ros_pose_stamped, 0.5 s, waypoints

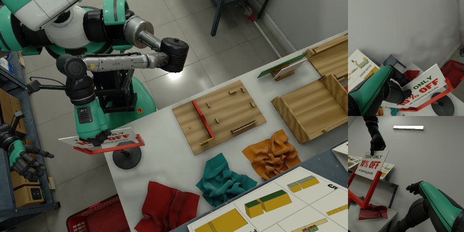R 562 -95 1044, 42 74 -52, 54 26 80, 96, tips 15 -12 123, 21 106 124, 4 106 125, -13 107 122, -28 104 102. L 524 150 1209, 6 3 -100, -100 -7 -6, 0, tips 15 -37 124, 24 -52 126, 6 -52 126, -10 -41 62, -21 -40 56. Base. Camera 687 363 1791, -33 3 -94, 9 100 0
right_pose: {position: {x: 0.5618, y: -0.0952, z: 1.0439}, orientation: {x: 0.367, y: 0.792, z: 0.487, w: 0.041}}
right_gripper: {position: 0.0960}
right_thumb: {thumb_x: 0.0150, thumb_y: -0.0120, thumb_z: 0.1231}
right_index: {index_x: 0.0211, index_y: 0.1057, index_z: 0.1242}
right_middle: {middle_x: 0.0040, middle_y: 0.1062, middle_z: 0.1253}
right_ring: {ring_x: -0.0125, ring_y: 0.1067, ring_z: 0.1216}
right_little: {little_x: -0.0281, little_y: 0.1044, little_z: 0.1022}
left_pose: {position: {x: 0.5240, y: 0.1501, z: 1.2087}, orientation: {x: -0.732, y: 0.681, z: -0.014, w: 0.031}}
left_gripper: {position: 0.0000}
left_thumb: {thumb_x: 0.0151, thumb_y: -0.0369, thumb_z: 0.1245}
left_index: {index_x: 0.0237, index_y: -0.0517, index_z: 0.1256}
left_middle: {middle_x: 0.0063, middle_y: -0.0518, middle_z: 0.1258}
left_ring: {ring_x: -0.0098, ring_y: -0.0413, ring_z: 0.0616}
left_little: {little_x: -0.0214, little_y: -0.0399, little_z: 0.0558}
base: {forward: 0.0000, left: 0.0000, turn_left: 0.000}

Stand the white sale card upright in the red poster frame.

right_pose: {position: {x: 0.5618, y: -0.0949, z: 1.0442}, orientation: {x: 0.367, y: 0.792, z: 0.487, w: 0.041}}
right_thumb: {thumb_x: 0.0149, thumb_y: -0.0119, thumb_z: 0.1231}
right_index: {index_x: 0.0211, index_y: 0.1056, index_z: 0.1243}
right_middle: {middle_x: 0.0039, middle_y: 0.1062, middle_z: 0.1253}
right_ring: {ring_x: -0.0126, ring_y: 0.1067, ring_z: 0.1216}
left_pose: {position: {x: 0.5237, y: 0.1498, z: 1.1358}, orientation: {x: -0.732, y: 0.680, z: -0.012, w: 0.034}}
left_gripper: {position: 0.0004}
left_thumb: {thumb_x: 0.0154, thumb_y: -0.0412, thumb_z: 0.1232}
left_index: {index_x: 0.0231, index_y: -0.0487, index_z: 0.1248}
left_middle: {middle_x: 0.0061, middle_y: -0.0492, middle_z: 0.1246}
left_ring: {ring_x: -0.0098, ring_y: -0.0414, ring_z: 0.0616}
left_little: {little_x: -0.0211, little_y: -0.0399, little_z: 0.0558}
base: {forward: -0.0001, left: 0.0000, turn_left: 0.000}
